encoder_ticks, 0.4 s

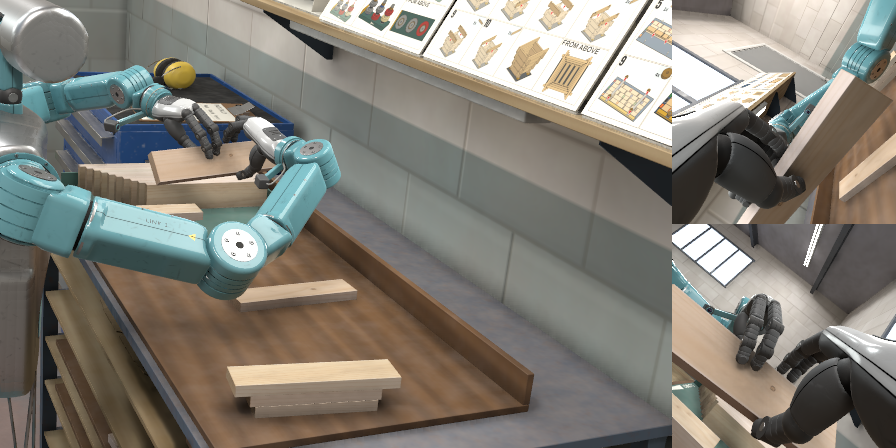R joints 84 15 -51 72 135 -64 -63, 525 74 218, -19 76 -62, -15 60 79, 57, tips 16 10 125, 21 82 126, 4 83 125. L joints 93 64 -64 134 80 -30 3, 471 81 221, 47 -48 -74, -18 77 -61, 12, tips 15 -30 124, 21 -57 125, 4 -58 125. Torso joints 202. Base. Camera -123 -1660 696, 42 85 -31, 90 -42 10
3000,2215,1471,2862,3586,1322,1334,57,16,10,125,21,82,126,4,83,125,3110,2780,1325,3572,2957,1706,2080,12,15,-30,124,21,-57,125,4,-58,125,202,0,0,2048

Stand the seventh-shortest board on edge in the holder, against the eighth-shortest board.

3026,2231,1493,2834,3599,1277,1345,70,15,4,124,21,89,126,4,89,126,3112,2797,1323,3552,3041,1701,1985,0,16,-47,119,20,-47,121,4,-53,123,202,0,0,2048
